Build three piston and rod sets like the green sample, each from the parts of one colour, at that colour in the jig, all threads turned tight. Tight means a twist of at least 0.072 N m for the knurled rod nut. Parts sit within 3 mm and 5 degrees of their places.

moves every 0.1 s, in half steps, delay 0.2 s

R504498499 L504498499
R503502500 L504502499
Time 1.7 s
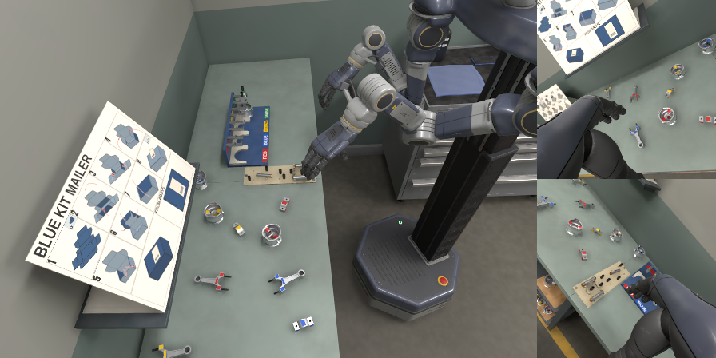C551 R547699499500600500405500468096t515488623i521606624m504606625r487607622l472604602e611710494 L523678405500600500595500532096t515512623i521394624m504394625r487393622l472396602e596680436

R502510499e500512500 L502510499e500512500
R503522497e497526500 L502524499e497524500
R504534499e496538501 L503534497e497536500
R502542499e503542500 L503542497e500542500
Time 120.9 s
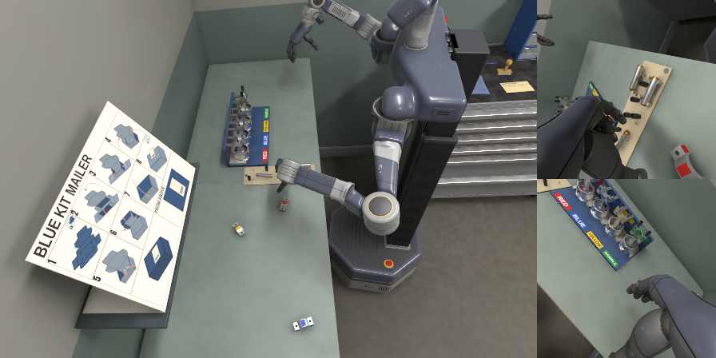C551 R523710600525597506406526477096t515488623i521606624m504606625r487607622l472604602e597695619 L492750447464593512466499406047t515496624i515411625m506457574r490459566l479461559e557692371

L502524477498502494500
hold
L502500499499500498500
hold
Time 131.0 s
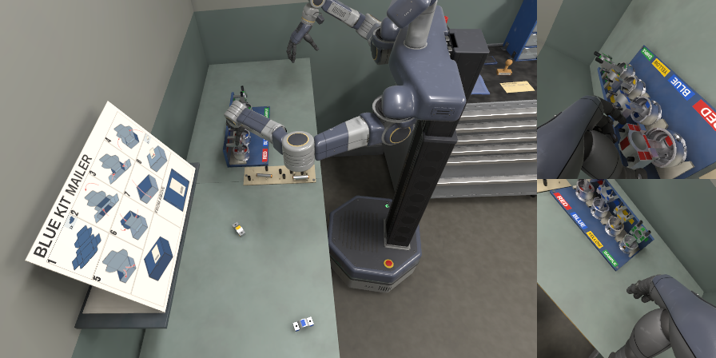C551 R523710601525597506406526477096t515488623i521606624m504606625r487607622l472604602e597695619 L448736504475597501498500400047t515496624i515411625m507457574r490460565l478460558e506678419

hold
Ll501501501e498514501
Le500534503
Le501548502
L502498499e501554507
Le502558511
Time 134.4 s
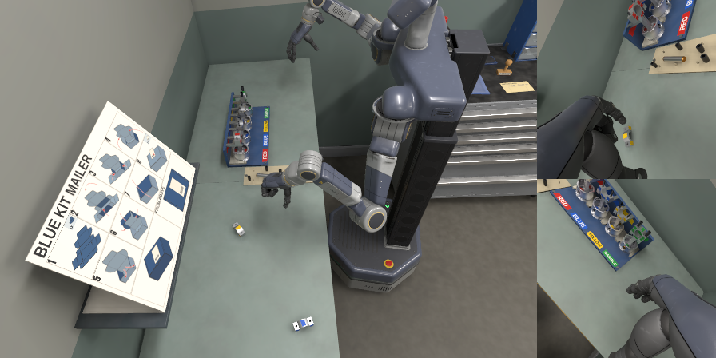C551 R523710601525597506406526477096t515488623i521606624m504606625r487607622l472604602e597695619 L485734416485597480580500440047t515496624i515411625m507457574r490460566l479461560e561742403

L521522378499462498500e524502497
L520522377497462500500e514502501
L518524378497462500500e511500498
L518524378500460500500e509494489
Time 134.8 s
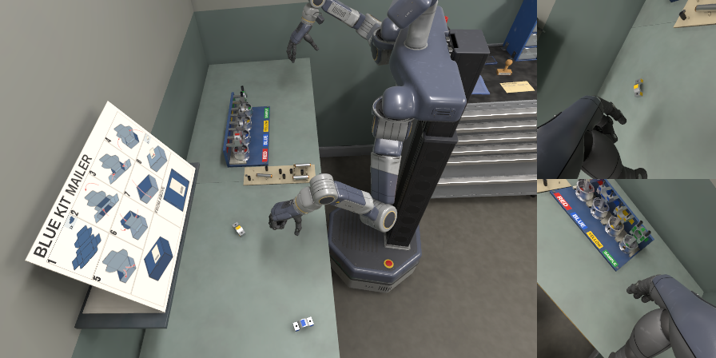C551 R523710601525597506406526477096t515488623i521606624m504606625r487607622l472604602e597695619 L491738392491597477593500463047t515496624i515411625m507457574r490460566l479461560e569744403

L520524377498460501500e505492485
L518524375497462500500e503488482
L517524376497462500500e499484477
L518524378498462501500e496480474
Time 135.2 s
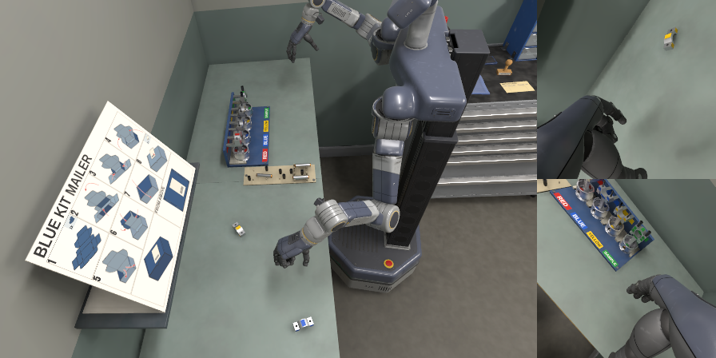C551 R523710601525597506406526477096t515488623i521606624m504606625r487607622l472604602e597695619 L495744365498597475600500492047t515496624i515411625m507457574r490460566l479461560e571743401

L516528391498466501500e495482476
L511534421498476501500
L507534457498488501500
L503518482497496500500
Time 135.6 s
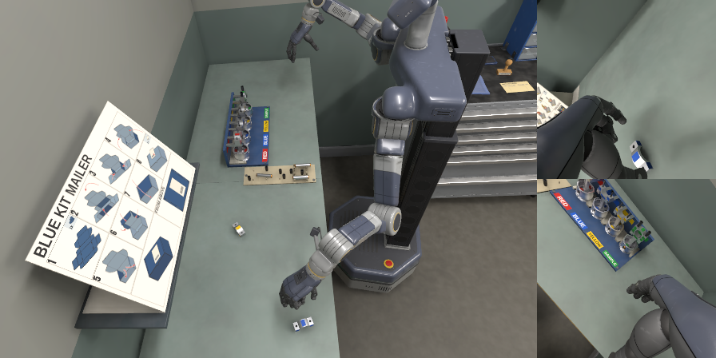C551 R523710600525597506406526477096t515488623i521606624m504606625r487607622l472604602e597695619 L499751335506597476597499523047t515496624i515411625m507457574r490460566l479461560e571739396

hold
hold
hold
L501500502
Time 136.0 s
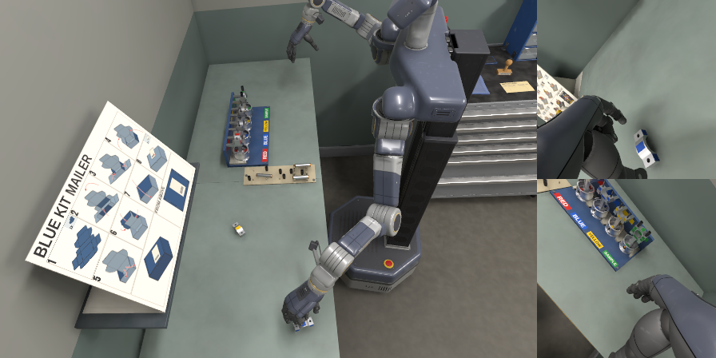C551 R523710600525597506406526477096t515488623i521606624m504606625r487607622l472604602e597695619 L500755329508597476596499529047t515496624i515411625m507457574r490460566l479461560e570738395

hold
L501500502
hold
hold
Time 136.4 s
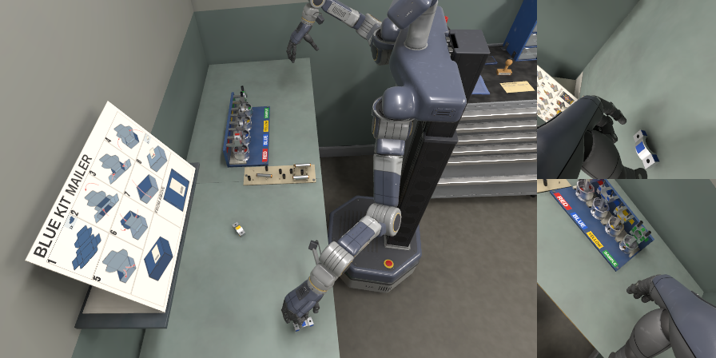C551 R523710600525597506406526477096t515488623i521606624m504606625r487607622l472604602e597695619 L500756329508597475596499528047t515496624i515411625m507457574r490460566l479461560e570739396

L502512499
L505528496501500502500
L506538492
L506540489
L505534490
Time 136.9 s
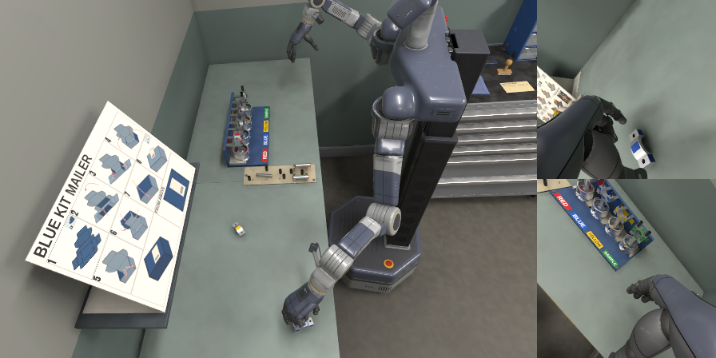C551 R523710600525597506406526477096t515488623i521606624m504606625r487607622l472604602e597695619 L500760329507597476596500528047t515496624i515411625m507457574r490460566l479461560e571739397

L503524495
L503512497
hold
hold
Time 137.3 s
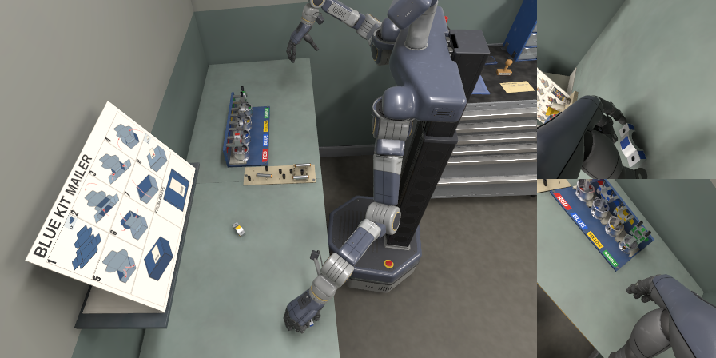C551 R523710600525597506406526477096t515488623i521606624m504606625r487607622l472604602e597695619 L501766327507597476596500528047t515496624i515411625m507457574r490460566l479461560e571741398

hold
hold
hold
L502498499
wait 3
Lt500494500i500505500
hold
Lt500494500i500505500
Lt500495500i500505500
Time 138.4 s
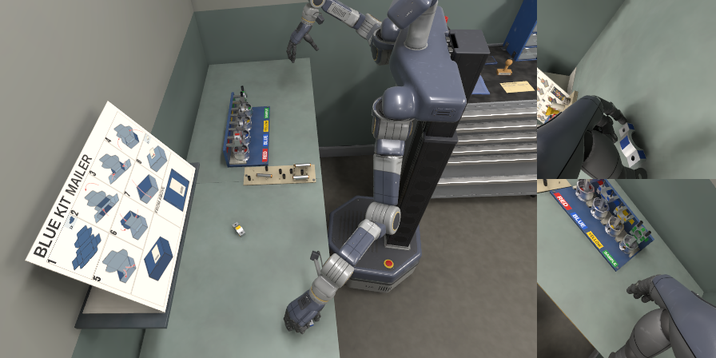C551 R523710600525597506406526477096t515488623i521606624m504606625r487607622l472604602e597695619 L501766327507597476596500528046t515495624i515412625m507457574r490460566l479461560e571741398

Lt500496500i500505500
Lt500496500i500505500
Lt500498500i501503500
Lt500492500i501508500m500500498r500500498l500499498
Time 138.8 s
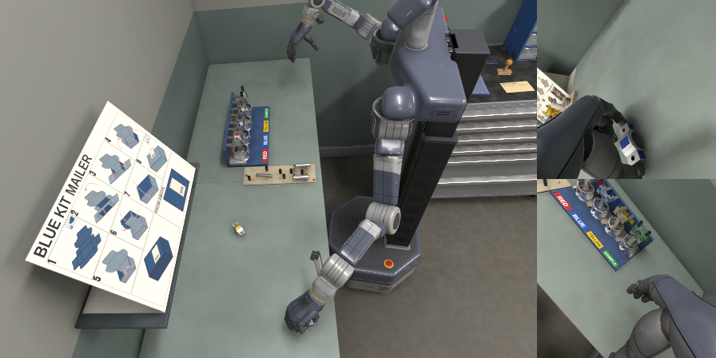C551 R523710600525597506406526477096t515488623i521606624m504606625r487607622l472604602e597695619 L501766327507597476596500528036t515488624i515418625m507457574r490460566l479461560e571741398

Lt501487499i502514499m500500497r500500497l501500497
Lt501486499m500500497
Lt501484498i501515498m500500497r500500497l501500497
Lm500500497r500500497
